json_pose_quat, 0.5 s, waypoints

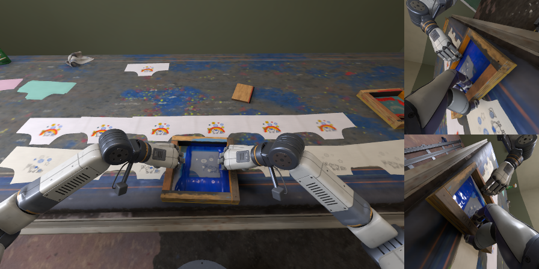R 443 -106 25, 39 -1 -92, 3 100 0, 20, tips 15 29 124, 21 64 125, 4 65 125, -13 64 122, -28 61 109. L 450 110 25, 39 -1 -92, 4 100 0, 20, tips 15 -30 124, 21 -64 125, 4 -65 125, -13 -65 122, -28 -62 109. Base. Head 0 49. Camera 129 0 556, 66 0 -75, 0 -100 0
{"right": {"position": [0.443, -0.106, 0.025], "rotation": [0.200, 0.017, 0.980, -0.004], "gripper": 0.020, "thumb": [0.015, 0.029, 0.124], "index": [0.021, 0.064, 0.125], "middle": [0.004, 0.065, 0.125], "ring": [-0.013, 0.064, 0.122], "little": [-0.028, 0.061, 0.109]}, "left": {"position": [0.450, 0.110, 0.025], "rotation": [0.201, 0.019, 0.979, -0.003], "gripper": 0.020, "thumb": [0.015, -0.030, 0.124], "index": [0.021, -0.064, 0.125], "middle": [0.004, -0.065, 0.125], "ring": [-0.013, -0.065, 0.122], "little": [-0.028, -0.062, 0.109]}, "base": [0.000, 0.000, 0.000], "head": [-0.001, 0.851]}

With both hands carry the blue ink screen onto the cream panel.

{"right": {"position": [0.443, -0.106, 0.037], "rotation": [0.201, 0.018, 0.979, -0.004], "gripper": 0.005, "thumb": [0.018, 0.057, 0.113], "index": [0.021, 0.048, 0.120], "middle": [0.004, 0.057, 0.122], "ring": [-0.012, 0.060, 0.120]}, "left": {"position": [0.449, 0.110, 0.037], "rotation": [0.201, 0.018, 0.979, -0.003], "gripper": 0.005, "thumb": [0.018, -0.058, 0.113], "index": [0.020, -0.047, 0.119], "middle": [0.004, -0.055, 0.122], "ring": [-0.013, -0.060, 0.121], "little": [-0.028, -0.061, 0.109]}}
